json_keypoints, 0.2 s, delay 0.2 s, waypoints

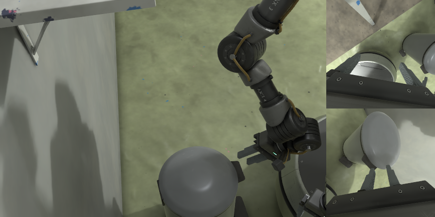R 295 -302 429, 39 -60 -69, 32 -62 72, 32. L 386 -23 506, 0 0 -100, 0 -100 0, 110. Camera 875 -9 1586, -40 -43 -81, -63 77 -9
{"right": {"points": [247.4, -229.8, 511.6, 286.5, -286.3, 409.8, 303.2, -318.4, 447.3]}, "left": {"points": [386.2, -22.6, 626.3, 386.2, -87.5, 506.3, 386.2, 42.5, 506.4]}}

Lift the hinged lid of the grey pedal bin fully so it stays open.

{"right": {"points": [213.8, -177.9, 469.4, 265.2, -246.3, 381.5, 281.8, -269.1, 423.6]}, "left": {"points": [385.9, -22.1, 627.0, 385.9, -87.1, 507.0, 385.8, 42.9, 507.0]}}
